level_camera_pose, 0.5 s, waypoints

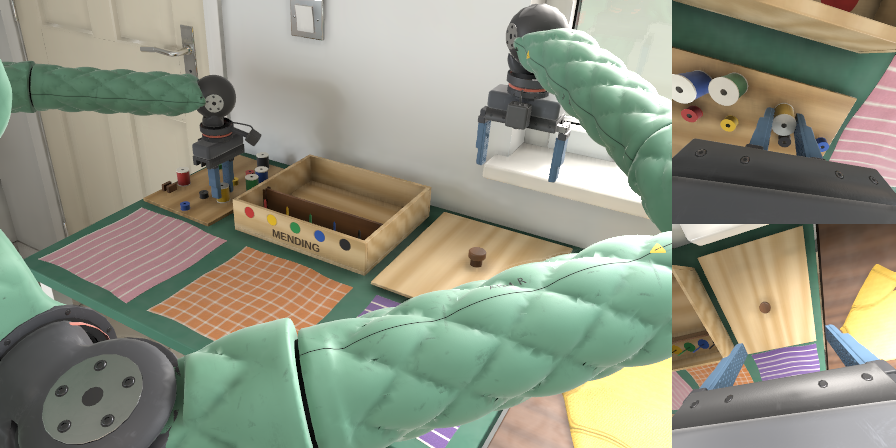R 296 438 964, 0 100 0, 84 0 -54, 110. L -246 636 1268, 0 100 -1, -54 -1 -84, 28. Base. Camera 671, 0 50 87, 100 0 0
R574609491500600500584500446110 L438659567500600499446499416028 B500500500

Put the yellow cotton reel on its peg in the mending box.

R574610491 L440639566500600499446499416022
